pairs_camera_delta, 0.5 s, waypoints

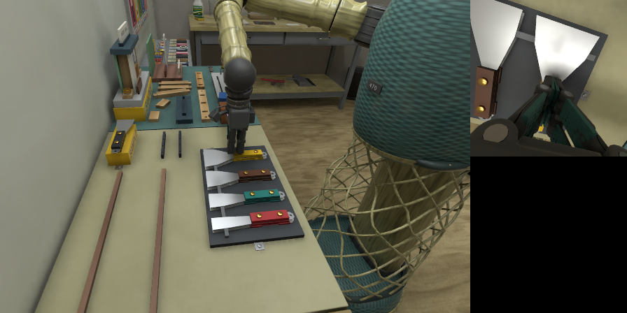R 1 -26 838, -5 81 59, -16 -58 80, 0. Base. Camera 523, 4 -81 -59

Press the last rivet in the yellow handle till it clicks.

position x=+0 y=+19 z=+14 rotation rx=+0.1 ry=+0.0 rz=+0.0 | base forward=+0 left=+0 turn_left=+0.0
